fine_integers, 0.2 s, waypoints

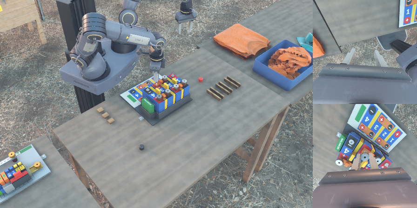R 410 -75 177, 0 0 -100, -34 94 0, 24. L 371 330 217, 0 0 -100, -63 -77 0, 58. Base. Camera 992 -1107 1213, -34 60 -72, 87 49 0
40970,-7491,17718,5370,-30919,67,2437,37145,32990,21695,-29571,10588,8,5768,0,0,0

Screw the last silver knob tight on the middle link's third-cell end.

40975,-7496,17161,5382,-30990,26,0,37160,32990,21690,-29565,10585,12,5768,-3,1,5
